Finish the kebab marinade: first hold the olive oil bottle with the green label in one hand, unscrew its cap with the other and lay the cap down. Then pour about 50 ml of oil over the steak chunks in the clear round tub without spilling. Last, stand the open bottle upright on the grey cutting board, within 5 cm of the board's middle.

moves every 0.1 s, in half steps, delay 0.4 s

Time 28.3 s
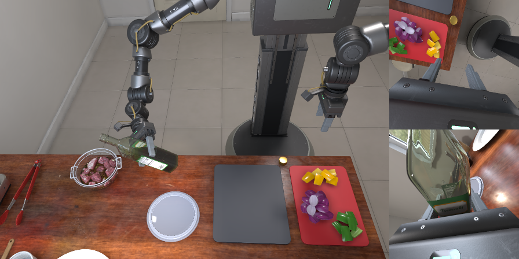C549 R450705394525516404432573494061e444651507 L598689415500600500506500600059e654597415

R611488463495490528500
R611488463495490528500
R611488463495490528500
R608488463497492527500
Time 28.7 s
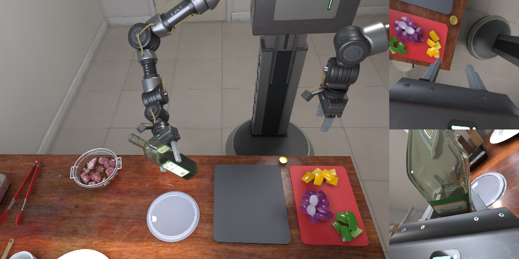C549 R472704387527518405419558487061e445652501 L598689415500600500506500600059e654597415

R608488463496492525500e535528446
R608490463494492526500e540526442
R607490464495492528500
R608490466495490528500
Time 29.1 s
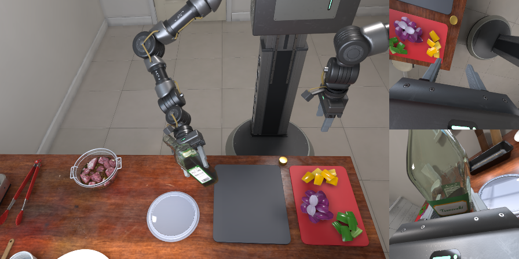C549 R497702378529521407409537480061e451659491 L598689415500600500506500600059e654597415

R602490467497490527500
R591492470496492522500
R572498477495496518500
R551508486498496514500e534514469
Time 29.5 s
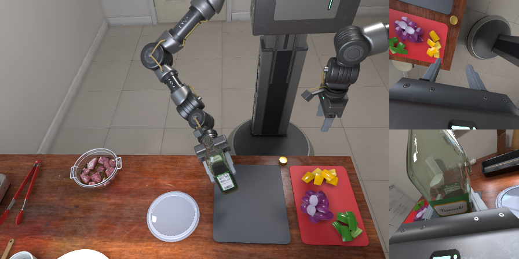C549 R516701371530523407406521475061e458663483 L598689415500600500506500600059e654597415

R525518494e521508481
R510524498
R501530502
R500524503
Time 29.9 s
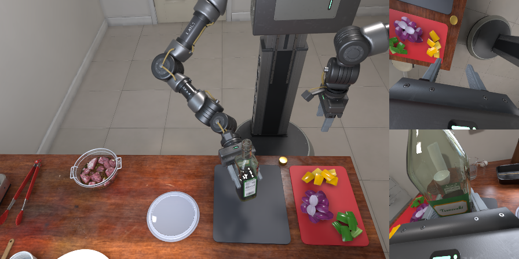C549 R534700365531525408405504469061e468668473 L598689415500600500506500600059e654597415

R501516504
hold
hold
hold
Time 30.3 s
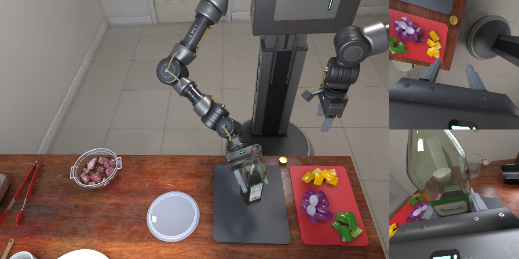C549 R538705364531526408405501468061e472671470 L598689415500600500506500600059e654597415

R498494501498500501500
hold
hold
R501498502
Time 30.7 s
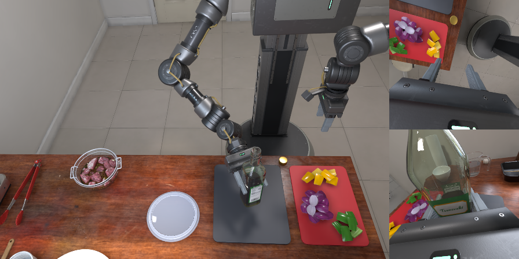C549 R538708364531526409405501468061e473672471 L598689415500600500506500600059e654597415

hold
hold
hold
hold
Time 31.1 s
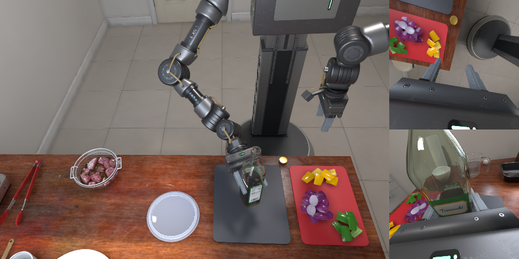C549 R538708364531525408405500468061e473672471 L598689415500600500506500600059e654597415

hold
hold
hold
hold
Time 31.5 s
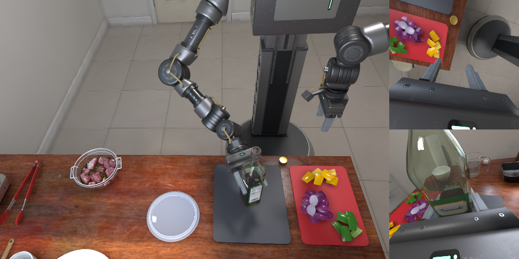C549 R538708364531525408405500468061e473672471 L598689415500600500506500600059e654597415

hold
hold
hold
hold
